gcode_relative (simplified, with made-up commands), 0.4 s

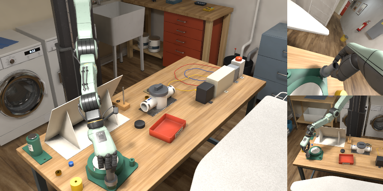R 810 -226 977, 1 -2 -100, 99 -12 1, 14, tips 16 33 148, 23 78 150, 8 54 84, -13 50 75. Base. Camera 1599 -527 1819, -73 43 -53, 51 86 -1

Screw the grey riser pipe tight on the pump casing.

G91 G1 X0.0 Y0.0 Z0.0 A0.0 B0.0 C0.0 S19.7
M100 (thumb) -1.6 -14.0 1.9
M100 (index) -1.5 13.8 1.7
